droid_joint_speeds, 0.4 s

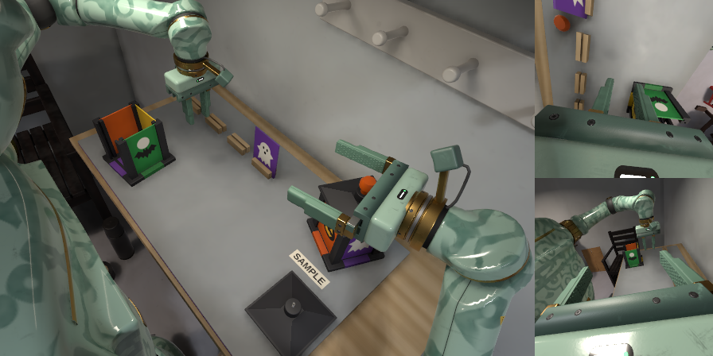R joints 53 36 -17 107 -81 93 -70, 435 -113 353, -19 98 -10, 98 19 -3, 110. L joints 115 55 -105 108 -114 104 -69, 472 278 179, -1 0 -100, -100 -5 1, 33. Torso joints 299. Base. Camera 162 -287 695, 46 47 -76, 76 -65 6

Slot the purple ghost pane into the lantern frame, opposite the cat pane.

[0.00, 0.00, 0.00, 0.00, 0.00, 0.00, 0.00, 0.00, -0.15, -0.76, 0.10, -0.68, 0.09, -0.06, 0.02, 0.66, 0.000, 0.000, 0.000, 0.000]
